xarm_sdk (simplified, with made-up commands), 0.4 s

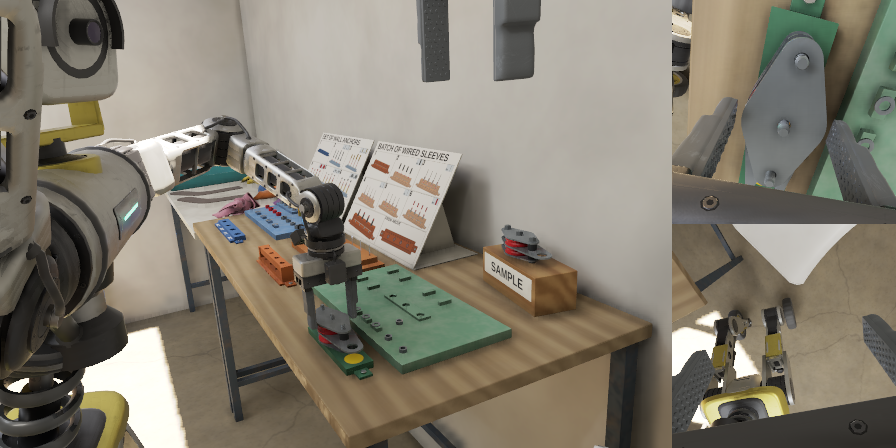R 398 -243 1310, 0 0 -100, 0 -100 0, 110. L 358 260 898, 0 1 -100, 97 24 0, 67. Base. Camera 246 -583 1308, 15 95 -27, 98 -18 -9
right.set_servo_cartesian([398.1, -242.9, 1309.7, -180.0, 0.0, -0.1])
right.set_gripper_position(850)
left.set_servo_cartesian([357.6, 260.0, 898.2, -180.0, -0.3, 103.6])
left.set_gripper_position(518)
base.move(0.0, 0.0, 0.0)

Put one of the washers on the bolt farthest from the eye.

right.set_servo_cartesian([398.2, -243.0, 1309.7, -180.0, -0.1, -0.1])
left.set_servo_cartesian([357.5, 260.3, 908.6, -180.0, -0.4, 103.5])
